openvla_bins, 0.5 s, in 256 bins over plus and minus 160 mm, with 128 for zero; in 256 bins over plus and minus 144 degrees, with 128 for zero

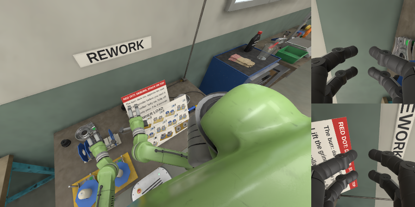R -128 31 618, -30 -68 67, -3 -69 -72, 16, tips 18 -16 147, 18 16 147, -18 16 147, -18 -16 147. L -372 189 643, -61 -54 58, 8 68 73, 16, tips 18 16 146, 18 -16 146, -18 -16 147, -18 16 147. Base. Camera 851, 0 -60 -80

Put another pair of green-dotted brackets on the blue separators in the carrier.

129 128 128 128 128 128 32 128 128 128 128 128 128 128 128 128 128 128 128 128 128 128 128 128 128 33 128 128 128 128 128 128 128 128 128 128 128 128 188 87 125
